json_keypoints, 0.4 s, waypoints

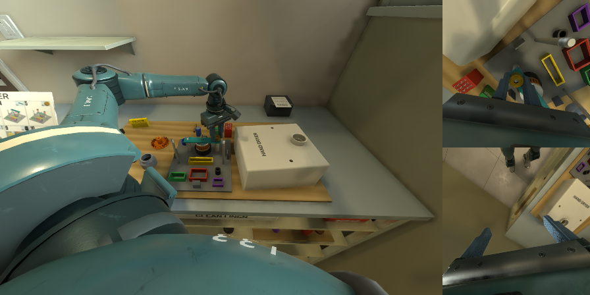R 392 -142 434, 0 0 -100, 0 100 0, 110. L 435 388 100, 0 0 -100, -99 15 0, 27. Base. Head 42 43. Camera 91 55 485, 54 49 -68, 67 -74 0
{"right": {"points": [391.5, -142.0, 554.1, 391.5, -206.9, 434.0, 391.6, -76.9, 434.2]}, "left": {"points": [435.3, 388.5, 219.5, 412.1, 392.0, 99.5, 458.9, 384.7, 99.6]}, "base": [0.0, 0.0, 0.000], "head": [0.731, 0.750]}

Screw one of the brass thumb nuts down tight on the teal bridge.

{"right": {"points": [391.5, -141.8, 554.1, 391.5, -206.6, 434.0, 391.6, -76.6, 434.1]}, "left": {"points": [434.1, 389.4, 218.5, 425.8, 406.4, 98.4, 444.8, 373.1, 98.5]}, "base": [0.1, 0.0, 0.000], "head": [0.730, 0.749]}
